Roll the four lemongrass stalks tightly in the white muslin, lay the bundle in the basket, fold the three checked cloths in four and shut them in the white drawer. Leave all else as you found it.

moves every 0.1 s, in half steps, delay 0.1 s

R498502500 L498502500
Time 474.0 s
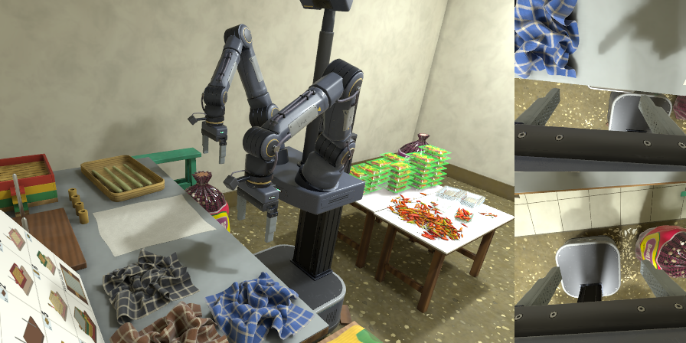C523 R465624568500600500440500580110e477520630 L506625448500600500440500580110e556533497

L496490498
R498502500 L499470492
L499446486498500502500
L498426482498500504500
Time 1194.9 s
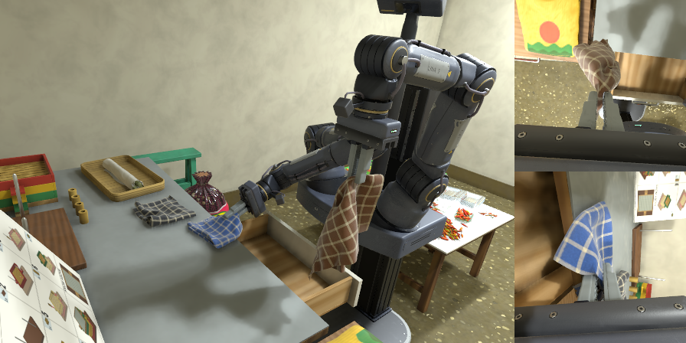C523 R485643491428544446465410473007e582570492 L553569410500600500440500580008e617522454

R494454497512502481500
R494456497512502483500
R496466500509500487500
R498476500507500493500
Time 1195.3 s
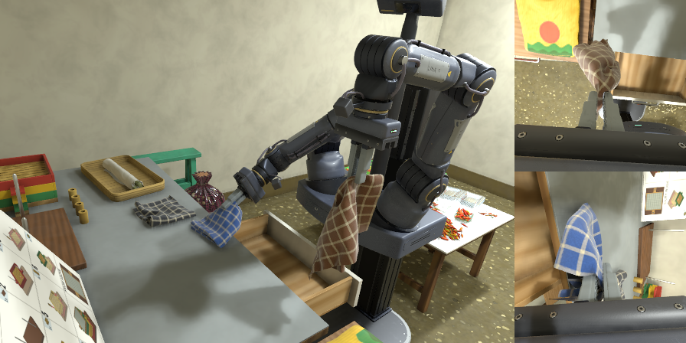C523 R483633490435558451454418466007e578547504 L553569410500600500440500580008e617522454

R498488502
hold
hold
hold
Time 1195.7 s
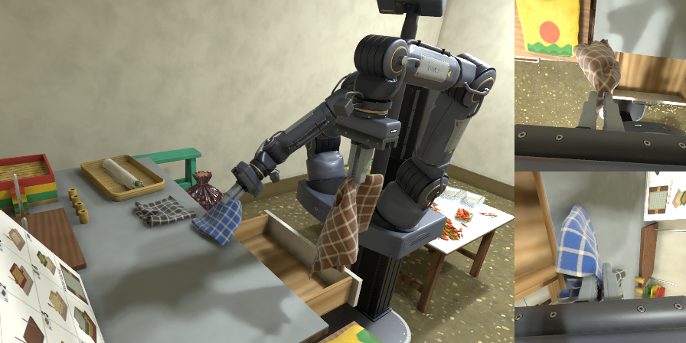C523 R483630489436561453451421463007e576540510 L553569410500600500440500580008e617522454

hold
hold
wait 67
R502492498505500492500e485470527
R502482496509500485500e470440560
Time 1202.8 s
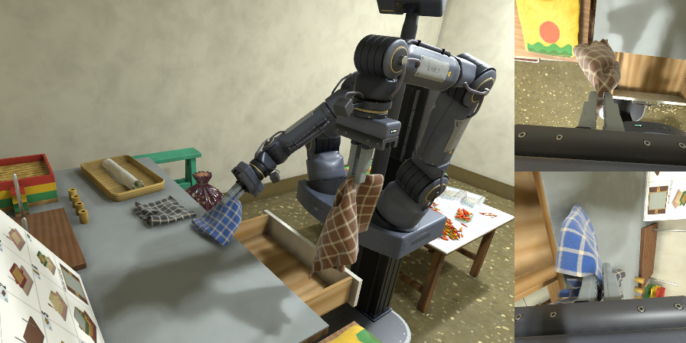C523 R483630489437562453451421463007e576540510 L553569410500600500440500580008e617522454

R502474498512502481500e454422586
R504480500514504479500e421416615
R502476498514504481500
R500480496511502485500
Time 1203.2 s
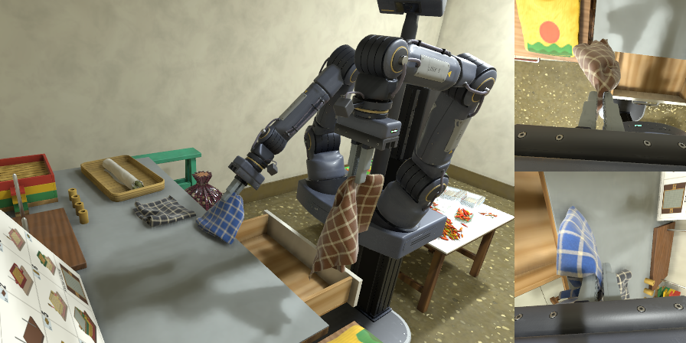C523 R483627488445574460440433457007e566526526 L553569410500600500440499580008e617522454

R498472496509502489500e373472637
R498468498507502491500e406492604
R502468498507502489500
R512478497509502485500
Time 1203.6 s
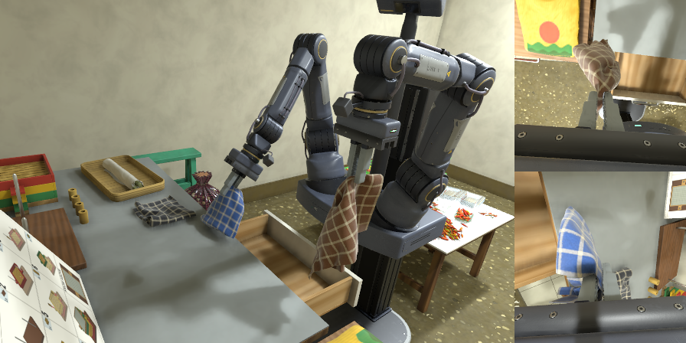C523 R483621487450580466435440454007e542518553 L553569410500600500440500580008e617522454

R519478494512506479500
R525478492512512477500
R527482492508522481500
R527488492505528484500
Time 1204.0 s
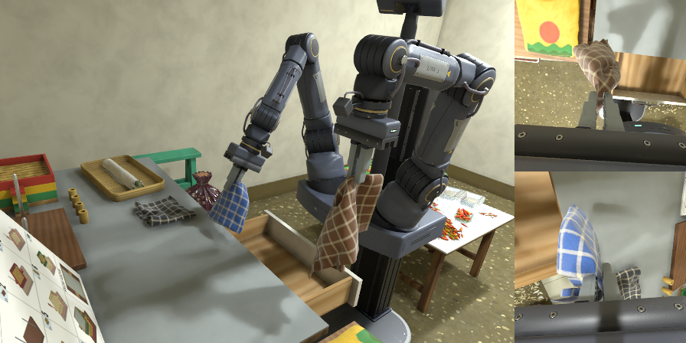C523 R486616486461589476423455455007e537519559 L553569410500600500440500580008e617522454

R527492494503532486500
R527492494503532486500
R529492495503532486500
R533494495503532486500
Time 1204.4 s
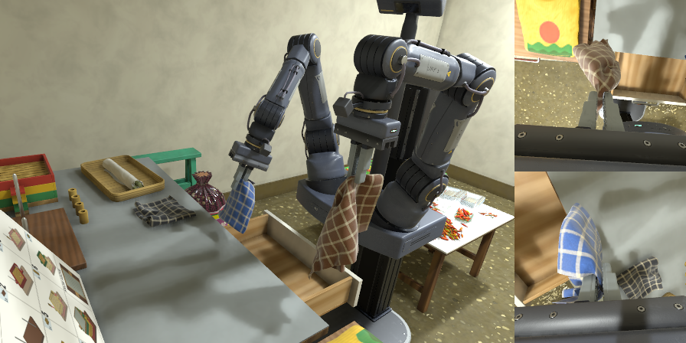C523 R492614484467593487411464473007e538520555 L553569410500600500440500580008e617522454

R535496493503530486500
R535498493503532486500
R535500493503532486500
R535500495503532486500
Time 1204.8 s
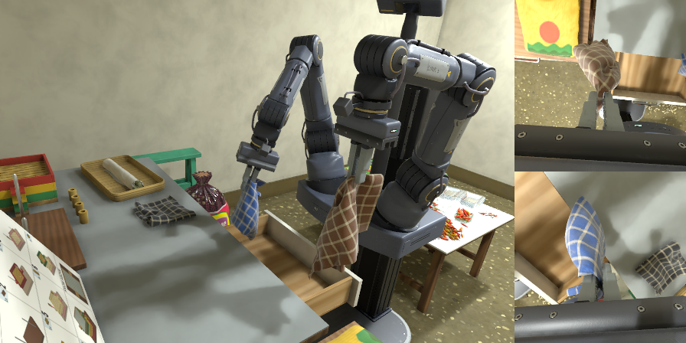C523 R499614483474597496404474493006e539520550 L553569410500600500440500580008e617522454

R535502495503532486500
R535504493501532488500
R539508492499534492500
R541512492497534494500
